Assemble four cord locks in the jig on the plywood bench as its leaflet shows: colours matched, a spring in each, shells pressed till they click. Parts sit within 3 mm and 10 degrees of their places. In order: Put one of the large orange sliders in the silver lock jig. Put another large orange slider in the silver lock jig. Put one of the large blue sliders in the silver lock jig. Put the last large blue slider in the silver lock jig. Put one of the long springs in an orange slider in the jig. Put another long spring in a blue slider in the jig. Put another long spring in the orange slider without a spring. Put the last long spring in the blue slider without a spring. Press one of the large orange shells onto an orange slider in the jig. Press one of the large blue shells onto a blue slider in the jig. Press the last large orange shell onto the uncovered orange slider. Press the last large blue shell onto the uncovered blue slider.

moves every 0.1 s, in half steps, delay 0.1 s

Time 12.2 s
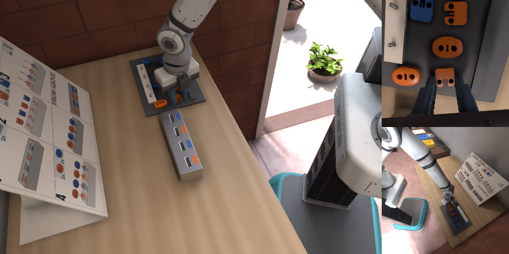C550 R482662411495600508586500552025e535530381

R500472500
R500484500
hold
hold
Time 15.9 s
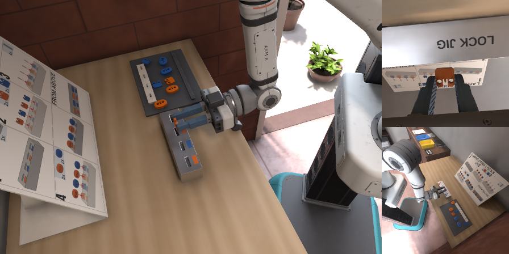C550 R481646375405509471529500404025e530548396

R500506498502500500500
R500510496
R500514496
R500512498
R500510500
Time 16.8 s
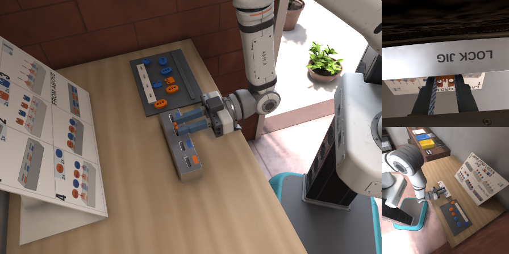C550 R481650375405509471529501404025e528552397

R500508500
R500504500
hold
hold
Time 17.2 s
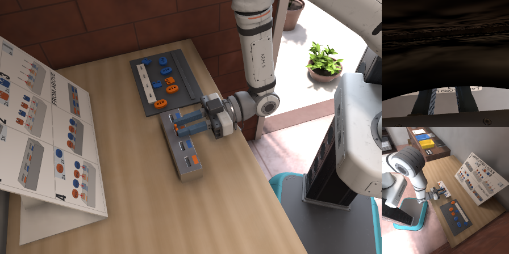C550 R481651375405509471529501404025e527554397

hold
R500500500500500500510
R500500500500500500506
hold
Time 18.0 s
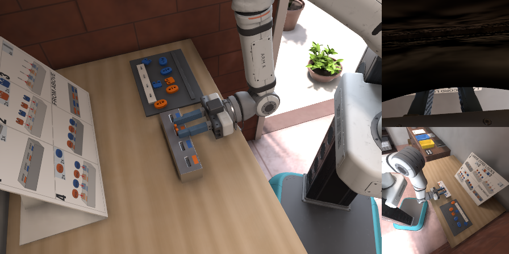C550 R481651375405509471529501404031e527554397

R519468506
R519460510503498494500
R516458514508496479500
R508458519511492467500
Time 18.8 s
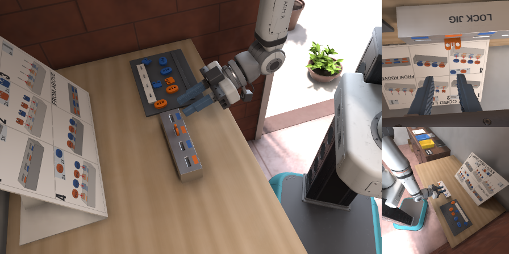C550 R485638381414539467536501407031e546525392

R497492549514494460500
R495500553516494460500
R494504557516494460500
R492508557516494462500
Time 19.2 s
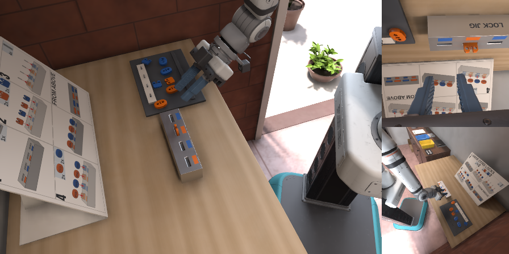C550 R485636391429564469540500408031e555515386

R492512557516496464500
R492516555517496466500
R489518551517496468500
R489522547517496470500
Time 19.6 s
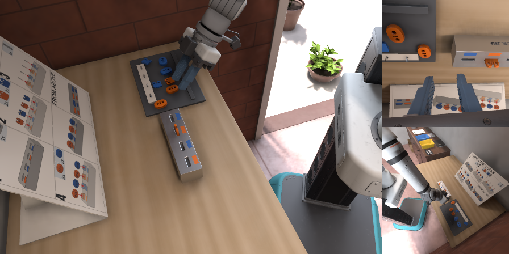C550 R483639403448582475543500410031e555514385

R487524548515496470500
R485526550515496470500
R483528550515498470500
R481532550517498470500
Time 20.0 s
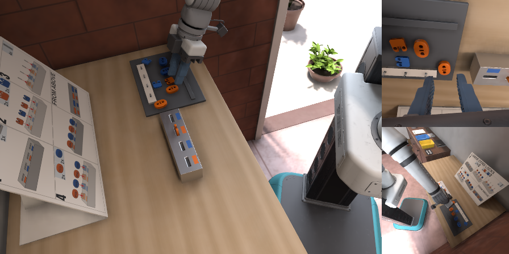C550 R480644413467593483546501411031e550519386

R479536554517498466500
R480540556518500464500
R479544554518502464500
R483544546517502468500
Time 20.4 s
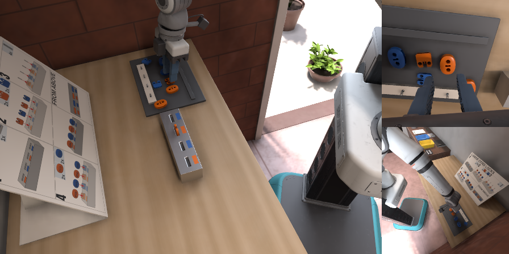C550 R476651424490599495547500412031e540528389

R486542538515502470500
R491532525512502479500
R495516513507502489500
hold
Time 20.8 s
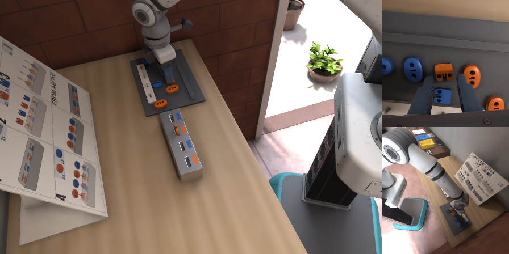C550 R473659431508600504546500411031e531541391

hold
hold
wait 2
R500510500
R500520500
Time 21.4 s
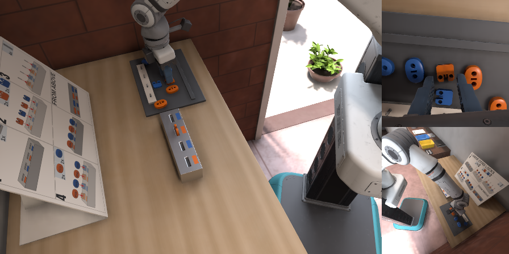C550 R473659431508600504545500411031e530542391

R502522500
R500516500
R500508500
R500506500
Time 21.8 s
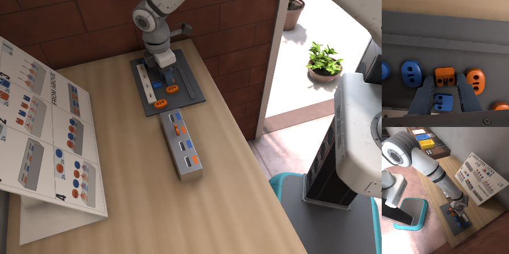C550 R473662431508600504545500411031e529544392

R500502500
R500500500500500500488
R500500500
hold
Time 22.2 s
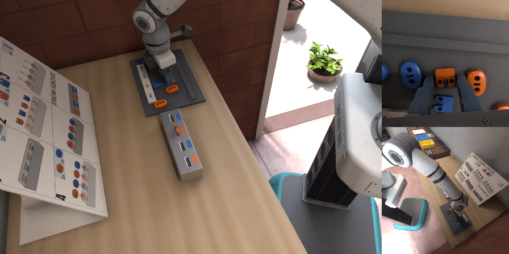C550 R473663431508600504545500411031e529545392

hold
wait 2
R500496500
R500490500500500500490
R500480500
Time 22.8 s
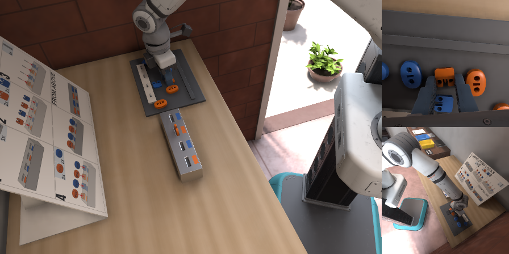C550 R473663431508600504545500411025e529545392

R500470500
R500472500
R500484500
hold
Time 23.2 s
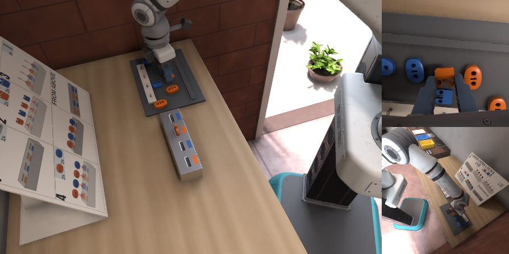C550 R473658431508600504545500411025e531542391

hold
hold
R506478479491500511500
R510456457482498522500
R516442440477498531500
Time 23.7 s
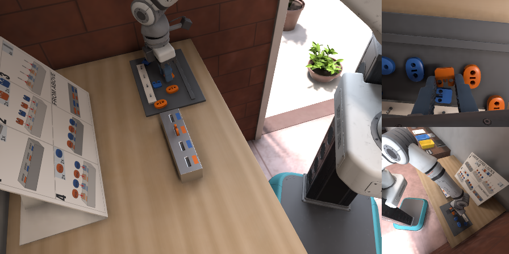C550 R474657430506600502545499411025e532540391

R519446434475498533500
R519452430475498533500
R521456426473500535500
R520462424473500535500
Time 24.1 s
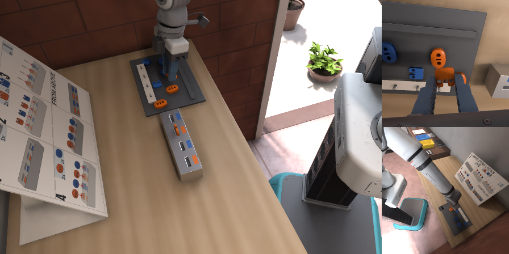C550 R477646417484598486547495412025e543525387

R521466426475500533500
R519472426477500532500
R517476428477502532500
R515482426477502532500
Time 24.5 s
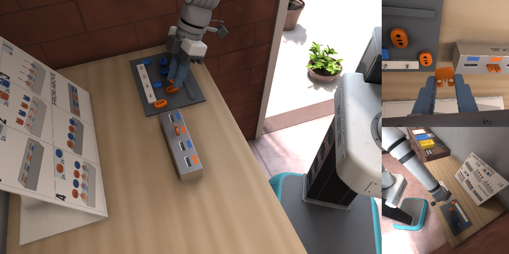C550 R481639402462588471549492413025e552516384

R514484424477502534500
R514488422480502536500
R512490422480504536500
R512494420480504536500
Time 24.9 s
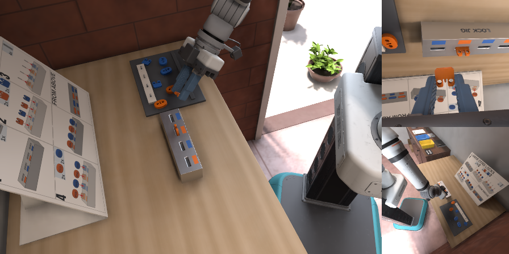C550 R484636387443571459549490414025e555513383

R512498420480506538500
R512502420482508538500
R512506422484508540500
R513514426488510539500
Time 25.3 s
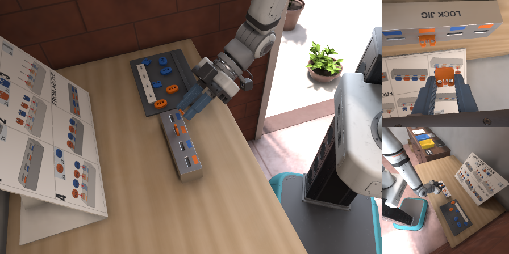C550 R487635370425548454548491413025e550517383

R511522433490514539500
R508534443492516537500
R505546453493520533500
R499550468495522527500
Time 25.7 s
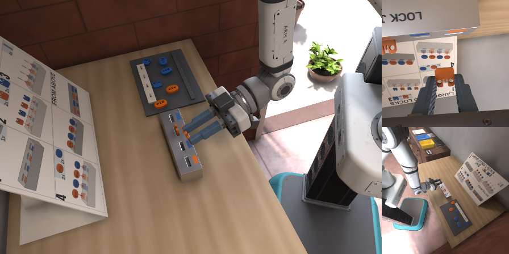C550 R489639357412523459542497409025e534533384

R494546477496520521500
R493528487497514512500
R497512494499506506500
R500500500
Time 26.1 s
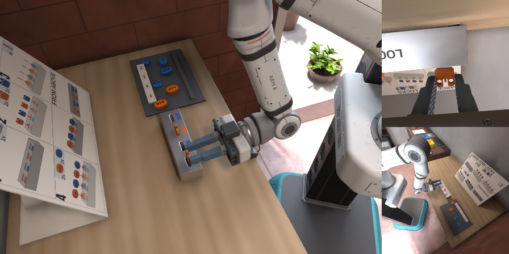C550 R488647352405509471529499404025e518554378

hold
hold
R500502500
R498506500502500498500
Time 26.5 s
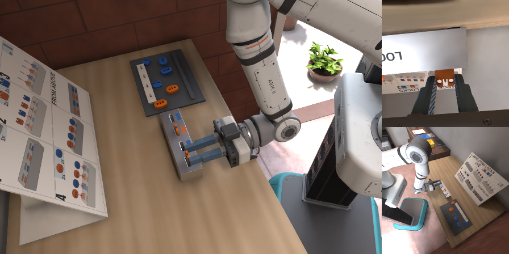C550 R488648352405508471529500404025e518554378

R498508500
R500508500
R502510500
R500512500
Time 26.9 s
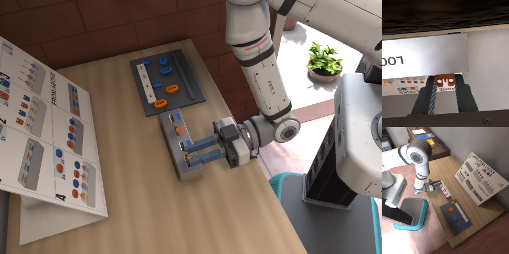C550 R488649352405509471529500404025e517555378

R500510498
R500508500
R500504500
hold
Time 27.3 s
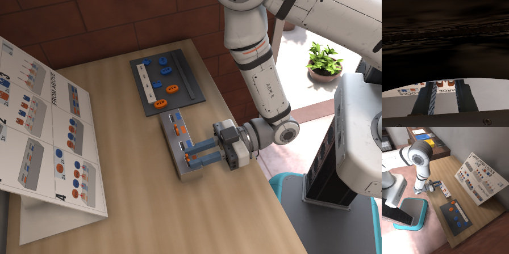C550 R488651352405509471529500404025e516557378

hold
R500500500500500500510
R500500500500500500506
hold
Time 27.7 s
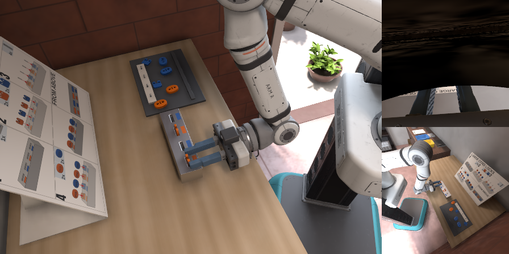C550 R488651352405509471529500404032e516558378

hold
hold
R502494502
R506486501
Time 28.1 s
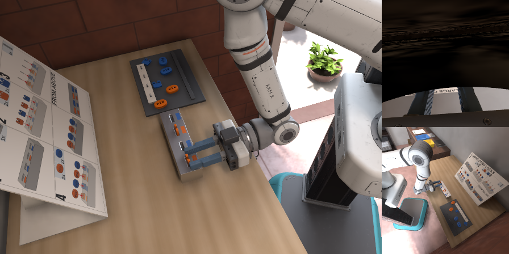C550 R488651352405509471529500404031e516558378

R515472505
R519460508504498502469
R512444517527488507500
R500436522554476515500
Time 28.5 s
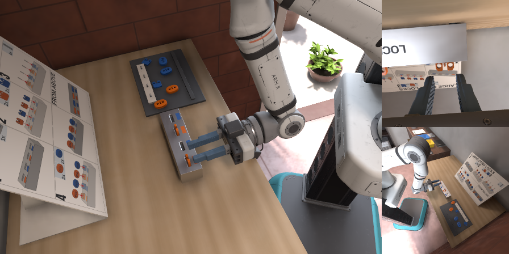C550 R491645353405509471530503405025e519553380

R492440525570470519500
R488452523576470520500
R484468524576470520500
R485480528577468522500
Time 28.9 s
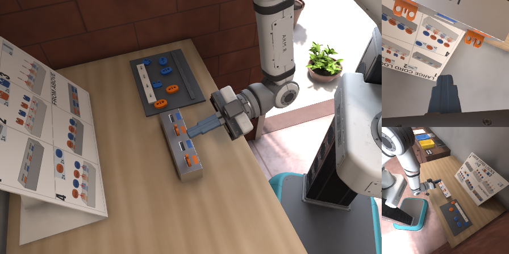C550 R489634358411514458543550425000e533535386

R485490532577468522500
R485494534577468524500
R485496534575466525500
R486500538573464525500
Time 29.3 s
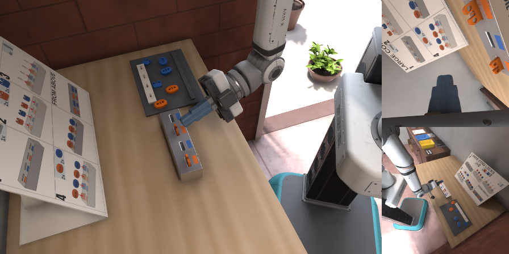C550 R486632364418525449543586473000e542526387

R488502539573462527500
R490502539571462529500
R492502541569460529500
R494502541569458527500
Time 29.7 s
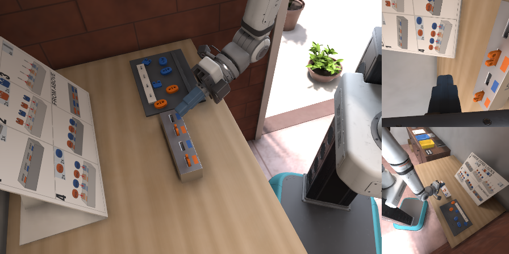C550 R484633372426537444525592529000e547522389

R494502543569456529500
R496504543567454529500
R496506543565452528500
R499506544563450528500
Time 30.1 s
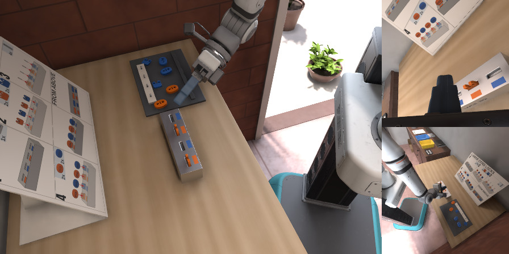C550 R483633381435550443491569572000e551520389

R499506544561448528500
R499508546561448528500
R497510547559446526500
R495512549557444522500
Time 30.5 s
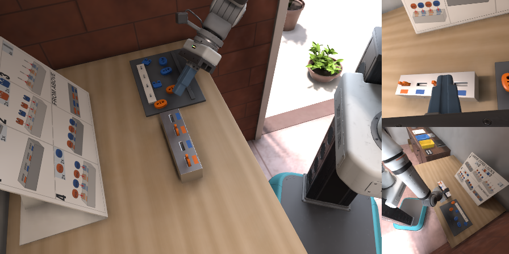C550 R483635390445563445452529583000e552519390

R493514551556444520500
R491514551554442519500
R489518549552442515500
R483522552549442509500
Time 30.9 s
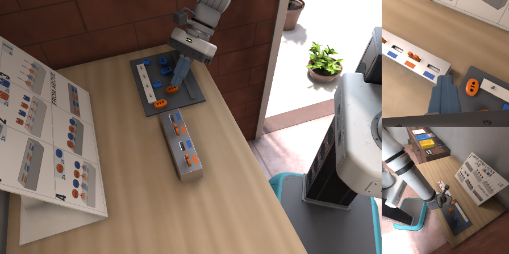C550 R481638400456576452420491559000e551520391

R477524553547444505500
R473524553544446501500
R471528553542450498500
R469530553542452494500
